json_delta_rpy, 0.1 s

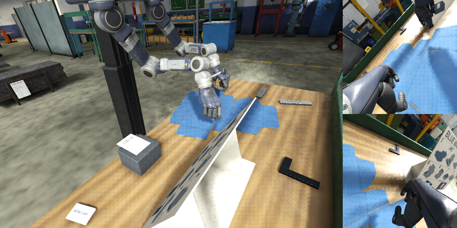R 518 -195 76, -7 8 -99, 65 -75 -11, 17, tips 17 25 106, 17 70 108, 6 44 75, -10 40 66, -22 39 60. L 503 83 80, -1 0 -100, -83 56 1, 17, tips 17 -25 107, 17 -69 107, 6 -44 74, -10 -40 66, -21 -39 60. Base. Camera 639 -867 521, -37 77 -53, 92 39 -8

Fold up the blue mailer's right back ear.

{"right": {"position": {"x": 3.7, "y": 1.0, "z": -13.0}, "rotation": {"roll": 0.1, "pitch": 0.1, "yaw": -0.2}, "grip": 0.17}, "left": {"position": {"x": 4.1, "y": -3.2, "z": -14.9}, "rotation": {"roll": 0.1, "pitch": 0.0, "yaw": -0.2}}}
